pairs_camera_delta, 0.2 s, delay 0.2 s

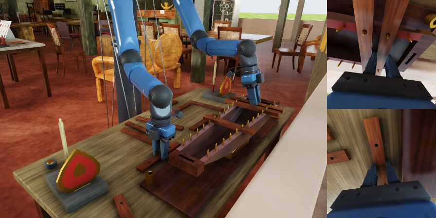R -11 162 854, -1 92 40, 78 26 -57, 27. L 390 -33 1002, 23 95 20, 64 -31 70, 27. Base. Camera 503, 1 -92 -40

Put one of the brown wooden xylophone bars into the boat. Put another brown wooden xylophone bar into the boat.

R: position x=+0 y=-1 z=+0 grip=-27 | L: position x=+0 y=+0 z=+0 rotation rx=-0.1 ry=+0.0 rz=+0.0 grip=+15 | base forward=+0 left=+0 turn_left=+0.0
